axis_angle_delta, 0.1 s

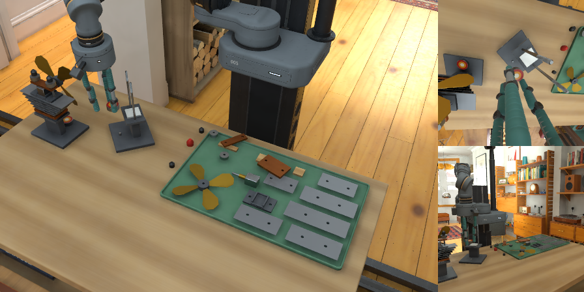R 466 -272 135, -4 3 -100, -78 62 5, 42. Base. Camera 1233 449 899, -67 -32 -67, -45 89 3

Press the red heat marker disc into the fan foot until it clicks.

position: 0.0 0.0 -4.0; rotation: -0.01 -0.20 -0.98 3.8; gripper: 3.4
base: 0.0 0.0 0.0
